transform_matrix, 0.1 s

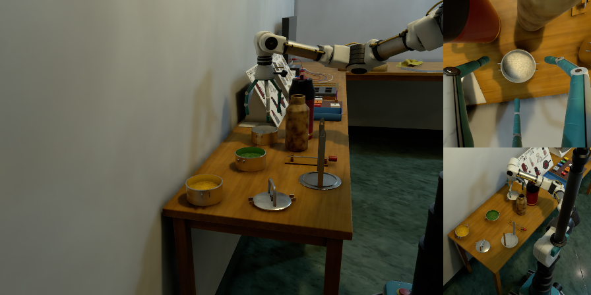R 635 -399 120, 0 0 -100, 63 78 0, 138, tips 0 -76 199, 65 38 199, -65 37 200. Camera 333 1051 523, 30 -89 -35, -95 -31 -4
matrix: -0.775 0.632 -0.001 0.635 0.632 0.775 -0.001 -0.399 0.000 -0.002 -1.000 0.120; gripper: 0.138; thumb: 0.000 -0.076 0.199; index: 0.065 0.038 0.199; middle: -0.065 0.037 0.200

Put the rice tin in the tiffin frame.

matrix: -0.775 0.632 -0.001 0.634 0.632 0.775 -0.001 -0.399 0.000 -0.001 -1.000 0.103; thumb: 0.000 -0.075 0.199
